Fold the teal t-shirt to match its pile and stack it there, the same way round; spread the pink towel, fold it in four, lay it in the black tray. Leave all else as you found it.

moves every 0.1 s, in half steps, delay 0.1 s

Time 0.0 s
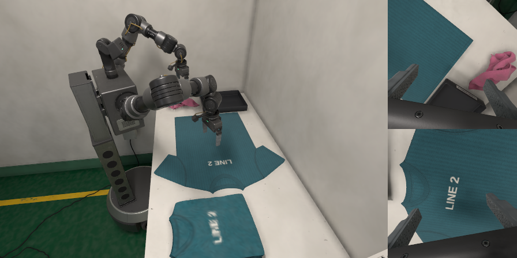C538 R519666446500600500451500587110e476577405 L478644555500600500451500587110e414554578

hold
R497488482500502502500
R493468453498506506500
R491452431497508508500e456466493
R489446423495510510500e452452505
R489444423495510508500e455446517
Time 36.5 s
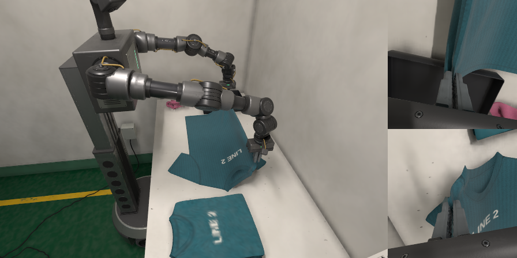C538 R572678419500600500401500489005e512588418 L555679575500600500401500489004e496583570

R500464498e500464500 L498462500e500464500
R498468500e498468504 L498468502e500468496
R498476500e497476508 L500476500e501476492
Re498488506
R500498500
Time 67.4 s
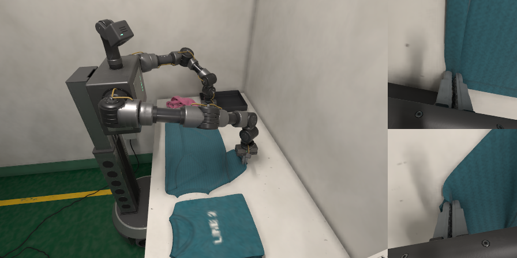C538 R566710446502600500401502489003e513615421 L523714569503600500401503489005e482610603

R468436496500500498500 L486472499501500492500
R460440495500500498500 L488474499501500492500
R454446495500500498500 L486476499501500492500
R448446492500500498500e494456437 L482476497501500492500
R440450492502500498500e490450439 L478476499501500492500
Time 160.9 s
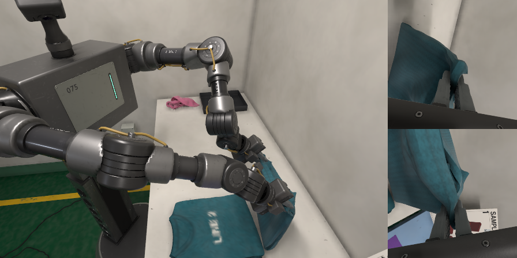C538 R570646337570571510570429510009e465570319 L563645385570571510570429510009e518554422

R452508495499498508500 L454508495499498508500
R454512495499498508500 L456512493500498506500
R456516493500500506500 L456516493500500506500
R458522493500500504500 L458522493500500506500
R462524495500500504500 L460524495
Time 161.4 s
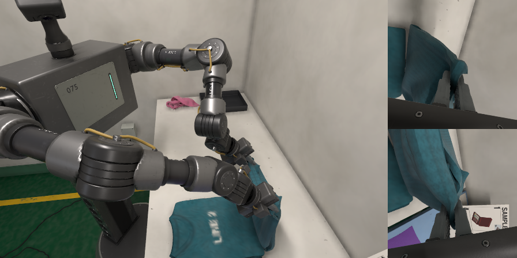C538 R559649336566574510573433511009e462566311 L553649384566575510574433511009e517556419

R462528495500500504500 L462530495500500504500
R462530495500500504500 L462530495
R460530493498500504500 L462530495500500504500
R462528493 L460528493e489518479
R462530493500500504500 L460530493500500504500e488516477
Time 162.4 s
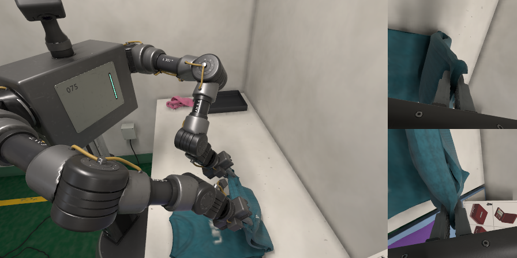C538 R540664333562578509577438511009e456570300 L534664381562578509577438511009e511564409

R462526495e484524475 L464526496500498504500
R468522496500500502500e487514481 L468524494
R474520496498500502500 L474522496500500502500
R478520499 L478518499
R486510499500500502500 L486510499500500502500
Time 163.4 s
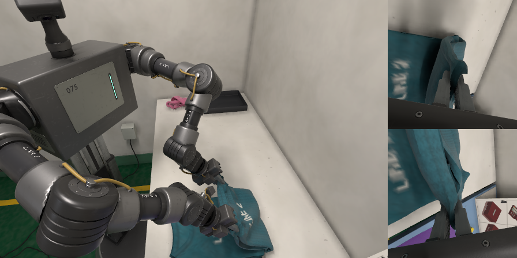C538 R532671332560580509579440511009e453574295 L525670380560580509579440511009e508570404

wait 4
R500500500
R498502500 L498502500
R492506499 L492506499
R484512497498500502500 L484512499498500502500
R474520496 L476518496
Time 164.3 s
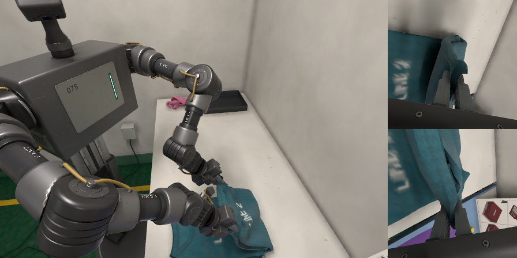C538 R530672332559580509579440511009e452575295 L524672380559580509579440512009e507571404

R468524496500500504500 L468524496500500504500
R464528496 L464528494
R464528494500500504500 L464530494500500504500
R462530493 L464530494
R464530496500500504500 L464530496498500504500
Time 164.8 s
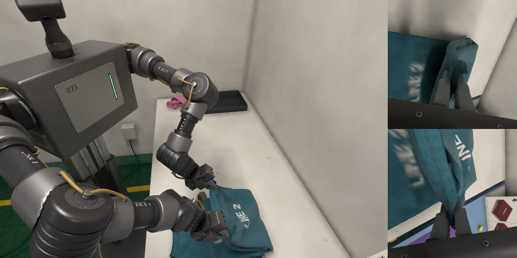C538 R522679330557582508581442511009e450578292 L516678378557581509581442512009e504577400

R464530496 L462530495
R464528496500498504500 L464530496500500504500
R464528494 L464530496500500504500
R464528494500500504500 L464528494500500504500
R462530493498500504500e479528483 L462530493500500504500
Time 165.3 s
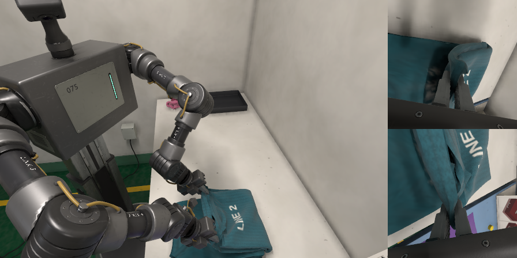C538 R513686329555583508582444512009e447582289 L507686377555583508582444512009e500584397

R464530496498500504500e477532482 L464528494500500504500
R462530495500500506500e479528485 L462530495498500506500
R464528496500500506500 L462530495497500508500
R464528496499500508500 L462530495497500508500
R462530495499500508500 L464530496499500508500e490532501
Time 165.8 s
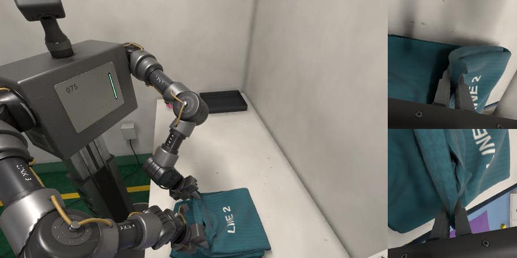C538 R504694328551586507585448512009e443589286 L498693376551586507585449512009e496590396

R464530496499500508500 L464530496499500508500e492536505
R468526496497500508500 L468526498499500508500e493534508
R476520496 L474518498
R484512499500500504500 L486512499498500504500
L494506500
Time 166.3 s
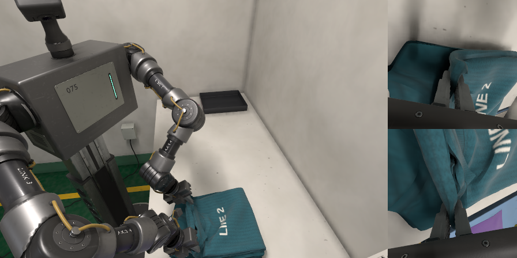C538 R498699327547588507587453512009e441592285 L492699375547588507587453513009e494597397

hold
hold
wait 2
R496502498498500504500 L498500498500500504500
R496502494497500510516 L496502494499500508516
R498502496497500518500 L496502496499500518500
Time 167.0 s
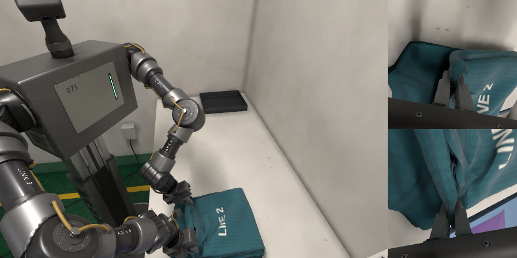C538 R497700326544589506589455513011e442591286 L491699374544589507588455513009e495597397

R500498498496498526529 L498500498496500526531
R500496502496498530500 L502498502496500530500
R502494502496500532516 L502498502494500532526
R500494502494502530500e531494540 L502496500494500532500
R500494500494500530516 L500494500494500532516
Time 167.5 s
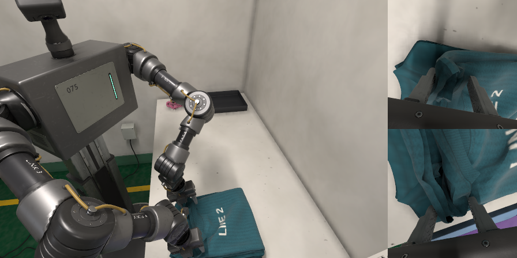C538 R497699326522597503596477514055e449587294 L491699374522597503596478514055e506593408

R498496500496500532500e529504546 L498496500496500530500
R500496500496500530500 L498496500496500528500
R500496500497500520500 L500498500497500520500
hold
hold
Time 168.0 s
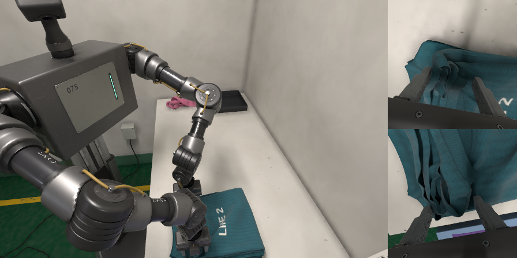C538 R497698326503600500599497515070e455587302 L491699374503600500599497514070e512592416

hold
hold
hold
hold
R502500502 L502500500
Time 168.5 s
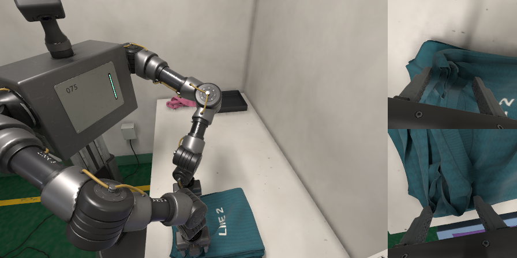C538 R497698326503600500599497515070e455587302 L491698374503600501599497514070e512592416

hold
hold
L500500500
hold
R502500500
R508500503499500508500 L508498499499500508500
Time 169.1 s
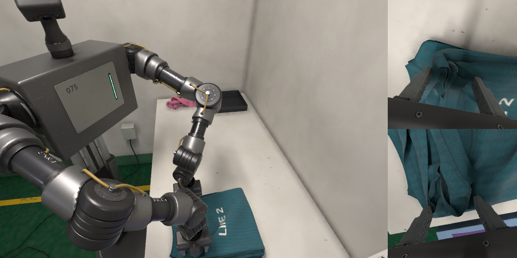C538 R497698326503600500599497515070e455588303 L491699374503600501599497514070e512592416

R514498507497500516500 L518496497499500516500
R517496509497500520500 L526496496497498520500
R517496511497500520500 L524496496497500520500e513492519
R511500509497500518500 L514500497497500518500
R502504504497500514500 L504504496497500514500
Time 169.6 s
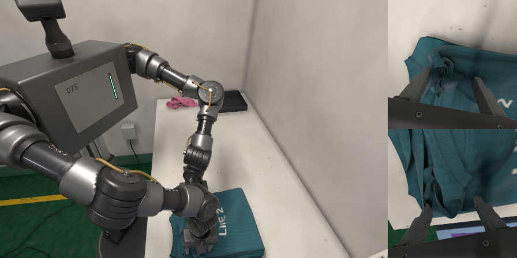C538 R501698328490599499598510515070e461590317 L496698373490600499598510514070e515591421

R496508498497500512500 L496508500497500512500
R494508498497500512500 L494508500497500512500
R488504499499500512500 L488504499499500512500
R480500499499500510500 L478502499499500510500
R474498494497500508500 L472500496499500508500
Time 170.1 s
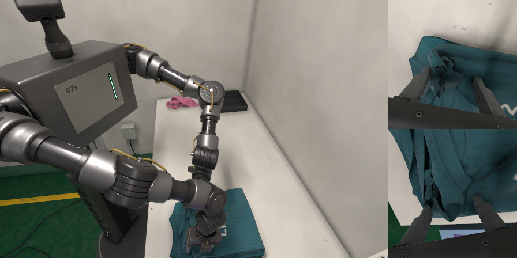C538 R499699328479598497597521514070e462594326 L494699373480598497597521514070e515594423

R468498494497500508500 L468500494497500508500
R468498494497500510500 L468498494497500510500
R470498496499500510500 L470498496499500510500
R470500498499500510500 L470498496499500510500
R470498496499500510500 L470498496499500510500
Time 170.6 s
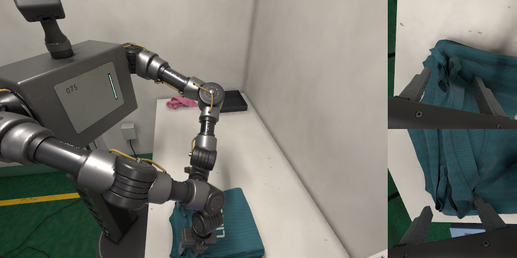C538 R492699327472596496595528514070e462593324 L487699372472596496595528514070e515596423

R470498496499500510500 L470498496497500510500
R470498496499500508500 L470500494497500508500
R468500494498500506500 L470502496500500506500
R468502494 L468502496500500504500
R468504496500500502500 L468502496
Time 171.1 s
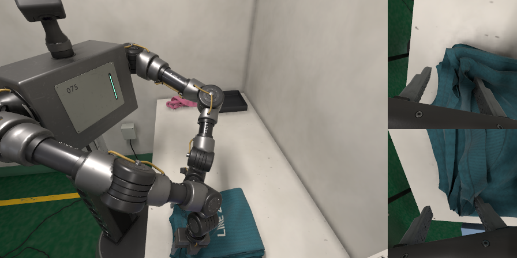C538 R485699325466594495593534514070e461592320 L480699371466594495593534513070e514598423

R468504496 L468502494500500502500e493504489
R468504496500500504500 L468504494500500502500e493504489
R468504496 L470504496500500502500
R468504498 L468504498500500502500
R470502496500500502500 L468502496500500502500
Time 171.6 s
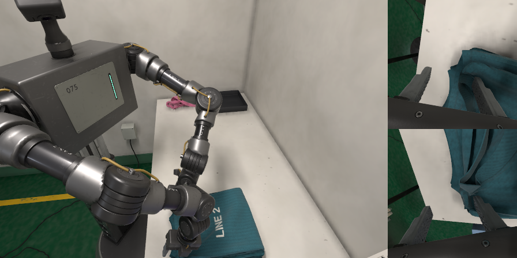C538 R477700325464593495592536514070e459592313 L472700369465593495592536513070e512600421

R468502496 L468504496500500502500
R470500494 L470500496
R476482494500500496500 L476482496500500496500
R484460497503500488500 L482460497501500488500
R488446499503500484500 L488448497501500484500
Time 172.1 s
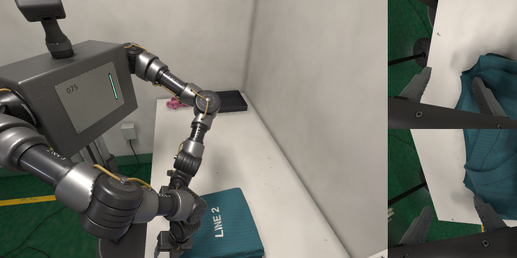C538 R470698323466594494593535514070e456588304 L465698369465594495593535514070e511600419

R492444499503500482500 L492446499503500482500e504452476
R516446507503500484500 L516446507503500484500
R543448513503500486500 L543448513503500486500
R563450520503500488500 L563450518503500488500
R567450521501500490500 L567450521503500488500
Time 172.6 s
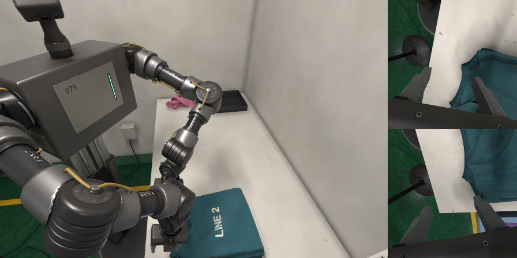C538 R474685325479598497597521515070e454576297 L469685370479598497597521514070e514587418

R565450520501500490500 L565450518501500488500
R561450516503500488500 L563450518503500488500
R559450516503500486500 L561448516503500488500
R561448516503500486500 L561448518503500486500e515440517
R563448518501500488500 L561450518503500486500
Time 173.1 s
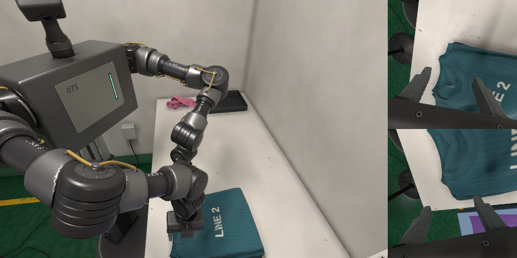C538 R490672329489599498598511515070e457568301 L485672374489599498598511515070e519574423

R565448520501500488500 L565450520503500488500
R565448520501500486500 L565448518503500488500
R559452518503500488500 L559452516501500488500
R539468511503500492500 L537468511
hold
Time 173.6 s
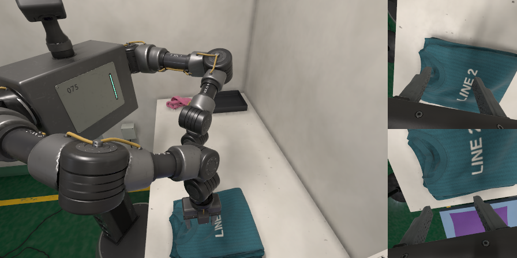C538 R505660334499600500599501515070e459561306 L500660378499600500599501515070e522563429

hold
L500500498
hold
hold
R504510506500500500503 L501502512
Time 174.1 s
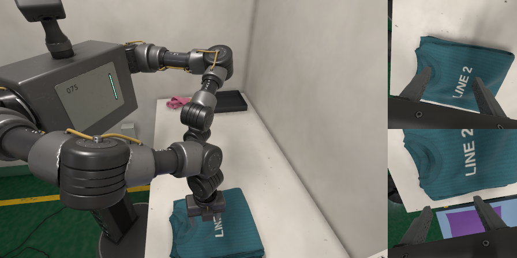C538 R506659334500600500599500515070e459561306 L501660379500600500599500515070e522563429

R509524511500500500506 L500506524
R515540517 L503510540500502500500
R521548521500500500504 L504514552
R522554524 L506516559
R522554524498500498504 L504514558502502500500e511502541
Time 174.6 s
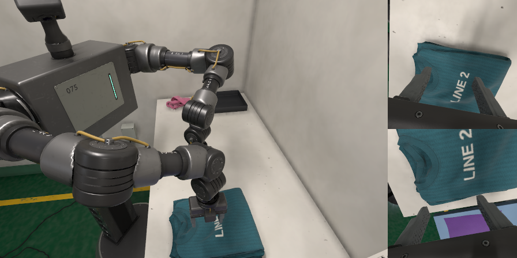C538 R509668337499600500599501515080e462569313 L502662387500600500599500514070e525564437

R522556524 L502514556
R523554522500500498504 L502512554
R521556521 L502514556500500500500
R521556521 L504514556500502500500
R517556521 L504514558
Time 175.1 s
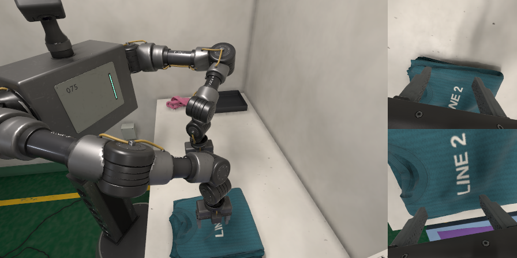C538 R515681342500600500599500515088e465581325 L503665401500600500599500513070e527566449

R513558517 L504514558500502500500
R505560512 L504514556
R503560508500500500503 L502514554
R502548504 L503512544e501504542
R502536504 L502508534e500498530
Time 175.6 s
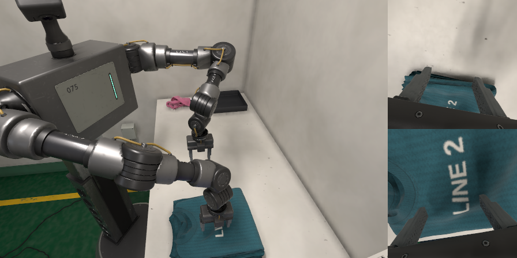C538 R517696346499600501599500515091e464594338 L504669415500600500599500512070e528569462

R500520502 L503504518500502500500
hold
hold
hold
hold
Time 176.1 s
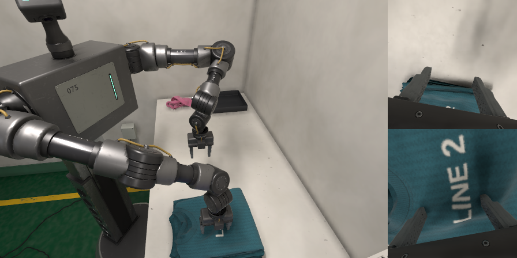C538 R517699346500600500599500515091e464597339 L504670418500600500599500511070e528568464

hold
hold
R500508500
R500516500
R498520500e492526526
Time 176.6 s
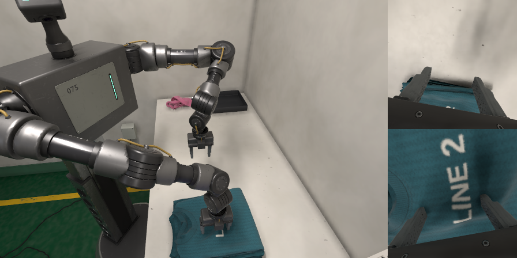C538 R517701346500600500599500515091e463598341 L504670418500600500599500511070e528568464

R500516500500500500497
R500512500498502500509
hold
R498502500500500500500
hold
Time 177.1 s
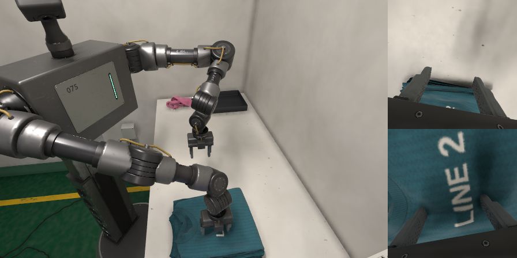C538 R517703347500600500599500514090e462602345 L504670418500600500599500511070e528568464

hold
hold
hold
hold
R498494500 L498498498500502500500
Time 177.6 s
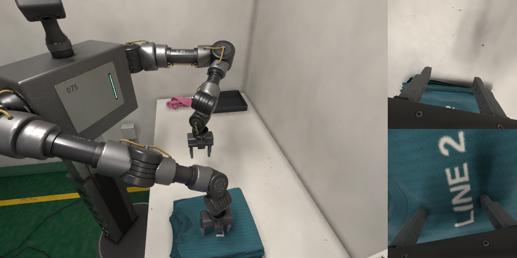C538 R517703346500600500599500514090e462602344 L504670418500600500599500511070e528568464

R498488500 L498498496500506500500
R500476498 L497496492500510500500
R500468498 L497496490500516500500
R500454498 L495494488500522500500
R498446500 L495492486500526500500
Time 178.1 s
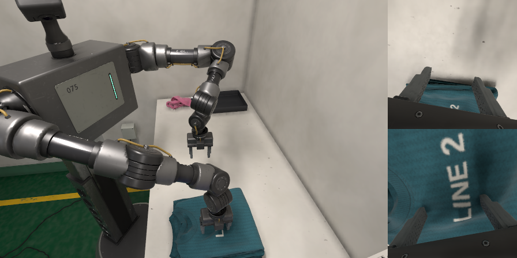C538 R517697346500600500599500514090e464595338 L504669416500600500600500500070e528568462

R494442498500504500500 L493490481500528500500
R488444497500506500497 L493490481500530500497
R480452495500512500500 L491490481500532500500
R474460492500516500500 L493490481500532500500
R466468492500520502500 L493490480500532500500
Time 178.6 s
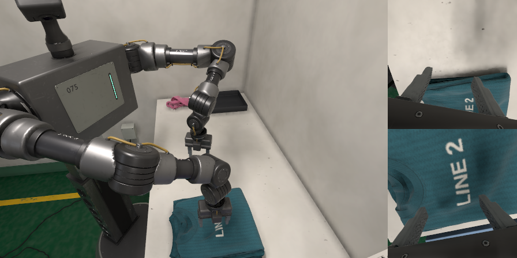C538 R514685345501600500600500507087e465583325 L502666412500600500597500474067e528566457

R465472490500522502496 L493490480500532500500
R463476489500524500500 L491490479500532500500
R463476489500524500500 L493492481500532500500
R461476489500524500500 L493492481500532500500
R461478489502524500496 L493490481500532500500e496484474
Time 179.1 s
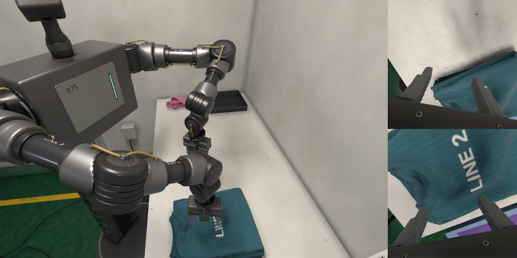C538 R505678343501600499599499487083e461578312 L500664407500600500586500449067e528564452

R461478489502524500500 L491490481500532500500
R461478487500524502500 L491490479500532500497
R461478489500524502500 L491492479500532500497
R461476489500524502496 L493490481500532500500
R461476489500524500500 L493490481500532500500
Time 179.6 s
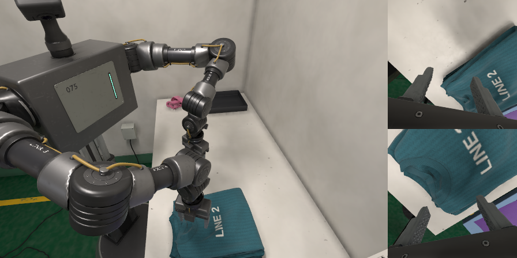C538 R495672340500600500594500467075e457576302 L498662402500600500568500427064e527561446

R461476487500524500497 L493490481500532500500
R461478489500524500500 L493490480500532500500
R461478487500524502500 L493490481500532500500
R461478489500524502500e484484473 L493490481500532500500
R461476489500524500496e486472475 L493490481500532500500
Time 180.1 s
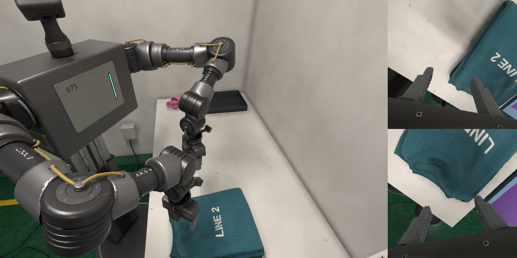C538 R486667337500600500585500448072e452573294 L497660398500600501546501411064e525559441

R461476489500524500500e484472475 L493490480498532500500
R461476489500524500500e482478475 L493490481498532500497e499490490
R461478489500524502500e484476477 L491492481500532500497e493488480
R461478489500524502496e485466481 L491492481500532500500e492486477
R461476489500524502500e484468477 L493490480500532500500
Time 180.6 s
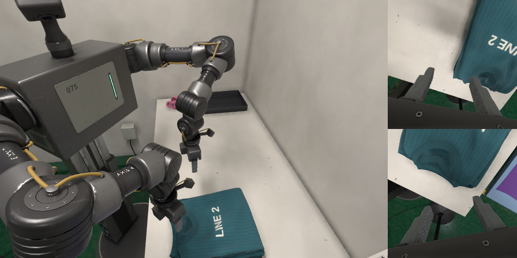C538 R476661335500600500573500431064e448566288 L495657393500600500520500402061e524556436

R461478489502524500500e479480479 L493490481500532500500
R463480489500522500500e480482475 L493490481500530500500
R467480490500520500497e481482479 L493492483500528500500
R470484492500518502500e485488483 L493494485500524500500
R476486494500514502500 L495494490500518500500
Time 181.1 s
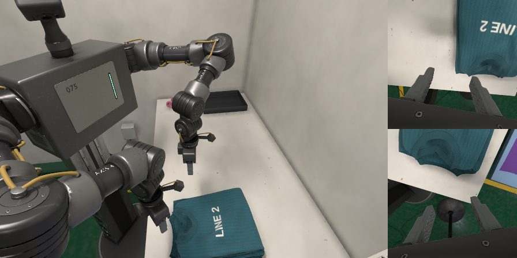C538 R467656332500600500559500419061e443562283 L493655388500600500495500400061e522554431

R484490497500510500500 L499494492500514500500
R490494497500506500500 L498498496500510500500
R496496498500504500500
R498498500
hold
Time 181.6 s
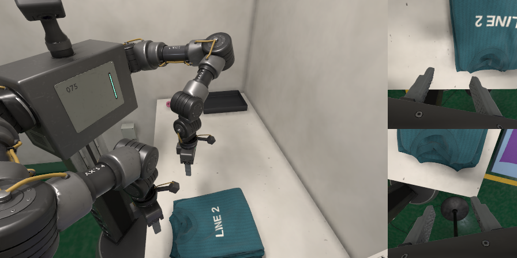C538 R465654331500600500554500416061e442561281 L493655387500600500487500401061e522553430

hold
B500500501
L500500500 B500500505
B500500511
B500500517
B500500523
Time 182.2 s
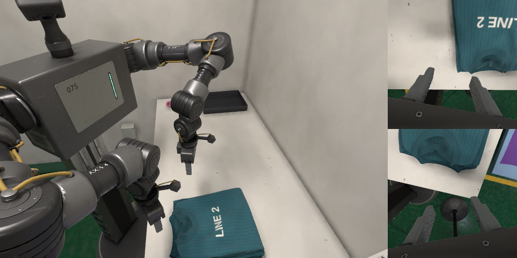C538 R467655333500600500556500417061e445561283 L494655390500600500490500400061e521553434

B500500528
B500500534
L500500502 B500500539
R500500502 B500500545
B500500550
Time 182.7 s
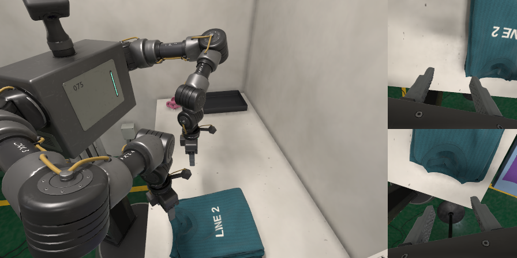C538 R476655344500600500566500425061e461561291 L496655404500600500503500400061e517553451

B500500554
R502498502 B500500558
L500498502 B500500564
B500500567
B500500572
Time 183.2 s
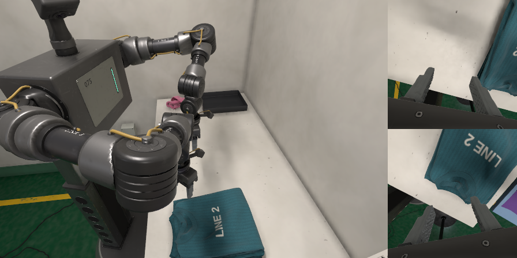C538 R489654365500600500581500441061e486561310 L496655427500600500524500403061e506553478

B500500575
B500500579
R498500502 B500500580
B500500583
B500500585
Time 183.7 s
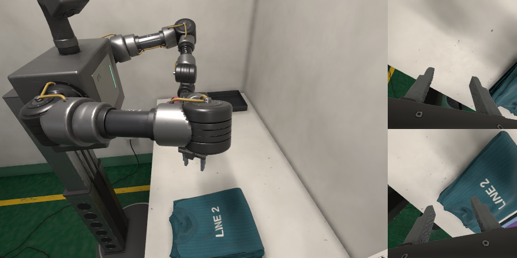C538 R499655395500600500594500466061e511561342 L487655457500600500550500414061e484553508

L498500502 B500500587
B499500590
B499500589
B500500590
B500500590
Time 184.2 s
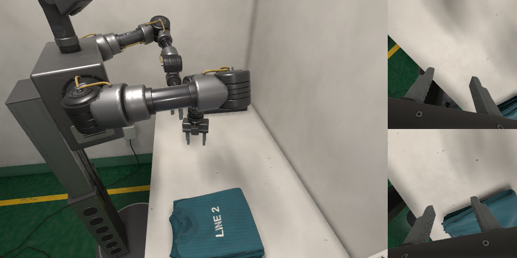C538 R499655431500600500600500497061e527561384 L468655486500600500575500434061e449553534

R500500500 B500500591
B500500590
B500500589
B500500587
B500500587
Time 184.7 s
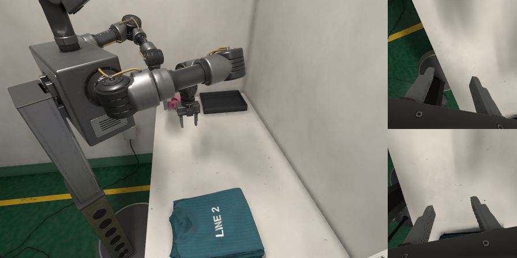C538 R487655465500600500596500529061e529561430 L441655508500600500592500461061e407553547

B500500585
B500500581
B500500580
B500500576
B500500573
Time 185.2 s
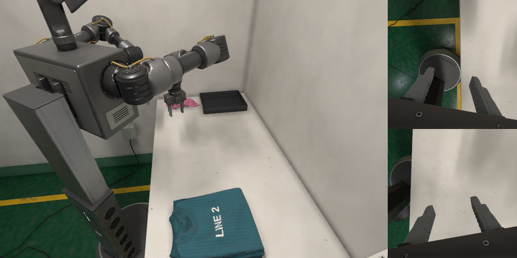C538 R468655492500600500583500556061e519561470 L412655519500600500599500489061e368553546

B500500569
L502500498 B500500565
B500500560
R502500498 B500500556
B500500550
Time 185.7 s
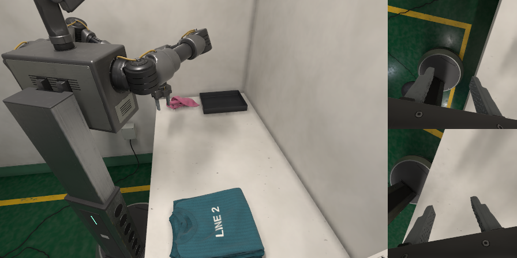C538 R448655508500600500568500573061e502561498 L387655521500600500599500512061e338553538

B500500545
B500500541
B500500536
B500500530
B500500524
